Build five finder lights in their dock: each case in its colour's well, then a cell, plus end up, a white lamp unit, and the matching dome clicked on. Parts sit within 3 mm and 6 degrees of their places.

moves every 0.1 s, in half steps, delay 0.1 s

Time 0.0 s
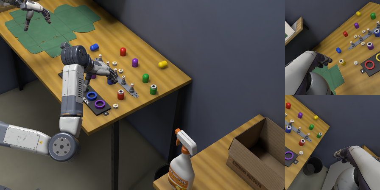C544 R469776551500600500579500561096t515488623i521606624m504606625r487607622l472604602e448772466 L391779655500600500421500439096t515512623i521394624m504394625r487393622l472396602e302773658

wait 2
Li501500500r500511501l500502501
Li502500500m501500500r500542494l502524507
Li502500500m502500500r502563467l506554496
Lr503550448l507561468
Lr502523457l505538455
Ll501510466
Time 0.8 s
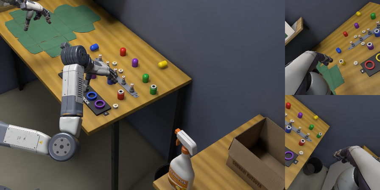C544 R469776551500600500579500561096t515488623i521606624m504606625r487607622l472604602e448772466 L391779655500600500421500439096t515512623i523394624m506394625r490460580l478459586e302773658

Ll500499484
Lr500500498
Lr500499496l501500497 B501500497
B504500489
Lr500500498l500500499 B508500477
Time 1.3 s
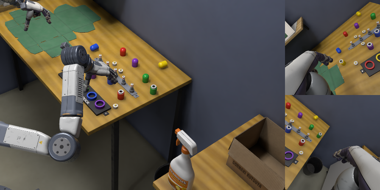C544 R470776551500600500579500561096t515488623i521606624m504606625r487607622l472604602e448772465 L392779655500600500420500439096t515512623i523394624m506394625r490460568l479461560e304773659

Lr500500499 B512500464
B516501452
B519501442
B522502434
B524503428
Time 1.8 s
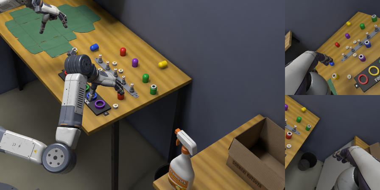C544 R479776531500600500588500548096t515488623i521606624m504606625r487607622l472604602e443772448 L418779647500600500412500452096t515512623i523394624m506394625r490460566l478461560e335773664

B527505422
B528507419
B528509416
B527510416
B526511418
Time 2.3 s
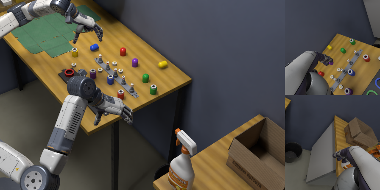C544 R486776500500600500597500524096t515488623i521606624m504606625r487607622l472604602e432772430 L456779627500600500403500476096t515512623i523394624m506394625r490460566l478461560e375773665

B524512422
B521512429
B518512437
B515511445
B511509456
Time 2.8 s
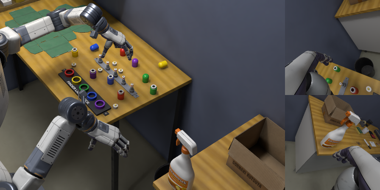C544 R482776466500600500600500496096t515488623i521606624m504606625r487607622l472604602e409772414 L489779596499600500400499504096t515512623i523394624m506394625r490460566l478461560e426773655

B508507467
B505505479
hold
hold
hold
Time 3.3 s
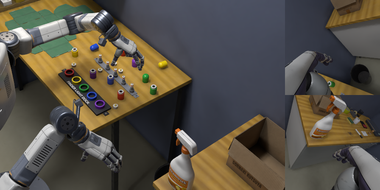C544 R479776457500600500599500487096t515488623i521606624m504606625r487607622l472604602e403772412 L497779586500600500401500513096t515512623i523394624m506394625r490460566l478461560e436773651

hold
hold
hold
hold
L497510509500508500500t500495501i501508501m500506500
L496524518500516500500t500488501i501515501m500512500
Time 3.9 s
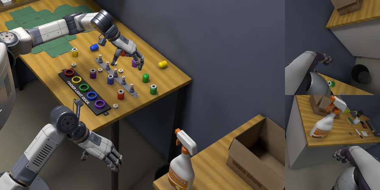C544 R479776457500600500599500487096t515488623i521606624m504606625r487607622l472604602e403772412 L497779586500600500401500513096t515512623i523395624m506394625r490460566l478461560e435773652

L492554533500526500500t500487501i500514501m500512500
L492578542500534500500t500487500i500511500m500512500
L489598549500540500500t500488500i500511500m500512500
L488604551500542500500t500487500i500511500m500512500
L488606551500542500500t500488500i500505500m500512500
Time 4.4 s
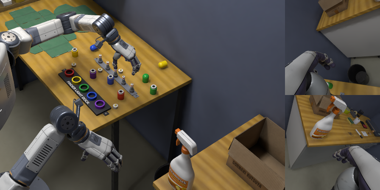C544 R479776457500600500599500487096t515488623i521606624m504606625r487607622l472604602e403772412 L495793594500600500406500534066t515494624i524414626m506412625r490460566l478461560e425779661

L491604550500542500500t500496500i500505500m500505500
L491604550500542500500t500497500m500504500
L489606549500542500500t500497500m500502500
L490604547500540500500t501482497i499509499m500510498r500499498l501499498
L491598543500536500500t500494499i500504499m500504499r500500499l501500500
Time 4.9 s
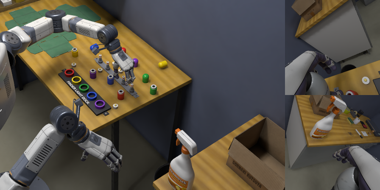C544 R479776457500600500599500487096t515488623i521606624m504606625r487607622l472604602e403772412 L492821607500600500426500567044t515483624i524423626m506423625r490460566l478461560e408783670

L492582533500528500500t500503500i500499500m500498500r500500501
L495560521500518500500r500500501
L499532510500510500500
hold
hold
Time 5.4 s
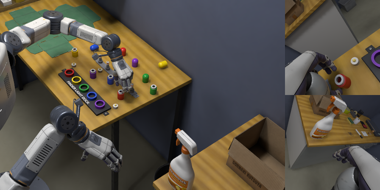C544 R479776457500600500599500487096t515488623i521606624m504606625r487607622l472604602e403772412 L491836613500600500439500579043t515482624i524424625m506423625r490460566l479461560e406786671

hold
hold
L501516496e502494501
L500532494499498497500t500495500i500505500m500504500e503500499
L502542494e501512496
L499540496i500505500m500504500e499514497
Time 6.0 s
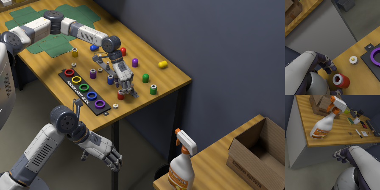C544 R479776457500600500599500487096t515488623i521606624m504606625r487607622l472604602e403772412 L491838613500600500439500579041t515481624i524425625m506424625r490460566l479461560e406785671

L501526498t500497500i500505500m500504500
Lt500497500i500505500m500504500
Li500505500m500504500
Lt500501500i500501500m500504500
Lm500504500
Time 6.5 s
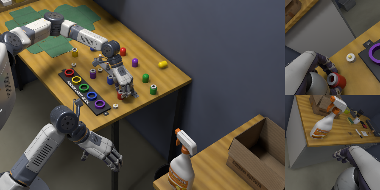C544 R479776457500600500599500487096t515488623i521606624m504606625r487607622l472604602e403772412 L491844612501600500438501579029t515477624i524433626m506431625r490460566l479461560e406787670

Lt500501500m500504500
Lm501504500
Lm501502500
Lt500494499i500503499m500501499r500500499l500500499
Lt500491499i499505499m499502499r500500497l500500497
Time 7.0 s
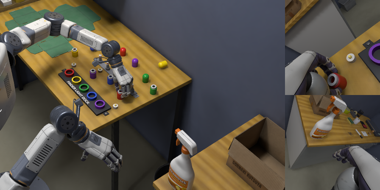C544 R479776457500600500599500487096t515488623i521606624m504606625r487607622l472604602e403772412 L491844612501600500438501579029t515478624i524433626m507435625r490460566l479461560e406787670

hold
L492494506t501491498i499505499m500504499r500500497l501500497
L478482514500498500500t502490497i499507498m500504498r500500497l501499497
L455472526500496500500
L426470542500492500500t501489498i499508498m500505498r500500497l500500498
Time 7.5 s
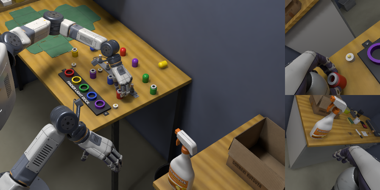C544 R479776457500600500599500487096t515488623i521606624m504606625r487607622l472604602e403772412 L490843613501600500438501579025t515475624i523434625m506436625r490460562l479461556e405786671

L404474555500492500500m500505499r500500497l500500498
L394478560500490500500l500500498
L391480561500490500500t501486497i499508498r500499498l500499498
L391482561499490502500m500505498r500499498
L391482561499490502500t502484497i499509498m500506498l500499499
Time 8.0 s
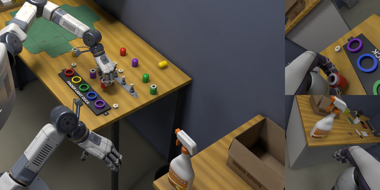C544 R479776457500600500599500487096t515488623i521606624m504606625r487607622l472604602e403772412 L465836627501600500432501573025t515475624i523435625m506437625r490460558l479460552e379757679

L393482562499490502500t502483496r500499499l500499499
L393482564500490500500i499510497m500507497
L393482564500490500500r499499499
L393486562499490502500r499499499
L396494559499490502500
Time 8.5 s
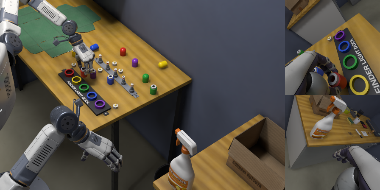C544 R479776457500600500599500487096t515488623i521606624m504606625r487607622l472604602e403772412 L442832640501600500426501568024t515475624i524435625m506437625r490459557l478459551e359740675

L415510548499492502500
L439524534
L469528517501498503500
hold
L499506502
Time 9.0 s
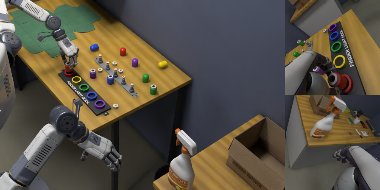C544 R479776457500600500599500487096t515488623i521606624m504606625r487607622l472604602e403772412 L424835650501600500422500563024t515475624i524435625m506437625r490458556l478459551e341739670

L500500500500500500500
hold
hold
L507502498499500502500
L510504497499500504500
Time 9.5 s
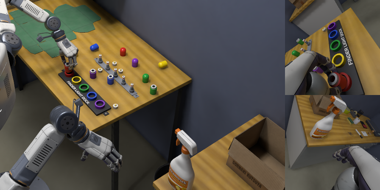C544 R479776457500600500599500487096t515488623i521606624m504606625r487607622l472604602e403772412 L423835650500600500422500563024t515475624i524435625m506437625r490458556l478459551e341739670

L508510496499500504500
L503516499t503483496r500499500
L500520500
L500522500
L500518500
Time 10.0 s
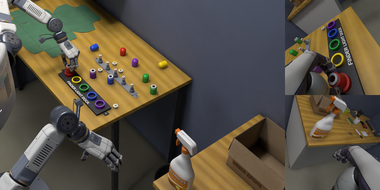C544 R479776457500600500599500487096t515488623i521606624m504606625r487607622l472604602e403772412 L425839650498600499422499563024t516475624i524435625m506437625r490457556l478459551e344741672

L500512500
L500506500
hold
hold
Lt501491498i499505499m500503499
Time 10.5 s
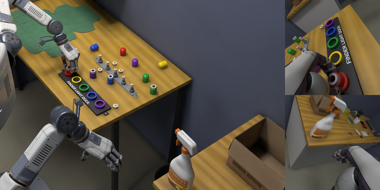C544 R479776457500600500599500487096t515488623i521606624m504606625r487607622l472604602e403772412 L425841650498600499422499563025t516476624i524434625m506437625r490457556l478459551e345742672

Lt500501500i500501500m500501500
Lt500502500i500498500m500498500
Lt500504500i500496500m500496500
Lt500505500i500492500m500490500r500501502l500501501
Lt500504500r500501504l501503503
Lt500501500i500496500r500501503l501502505
Lt500499500r500501506
